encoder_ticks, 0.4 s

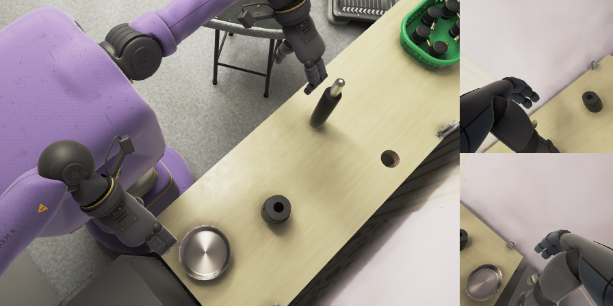R joints 134 6 -83 102 90 -97 96, 405 47 435, 0 0 -100, 100 0 0, 83, tips 17 -11 104, 26 92 107, 7 92 107. L joints 31 89 27 115 95 -101 27, 373 455 448, 1 -3 -100, -100 -2 -1, 73, tips 17 4 106, 26 -85 107, 7 -85 107. Torso joints 297. Camera 552 105 1066, -22 21 -95, 68 73 0
3570,2117,1100,3206,3075,949,3138,83,17,-11,104,26,92,107,7,92,107,2400,3057,2350,3359,3125,897,2360,73,17,4,106,26,-85,107,7,-85,107,297

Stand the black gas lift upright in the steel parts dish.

3586,2258,1143,3322,3120,914,3117,83,17,-11,104,26,92,107,7,92,107,2290,2890,2548,3220,3001,824,2247,65,17,0,106,26,-80,107,7,-80,107,297
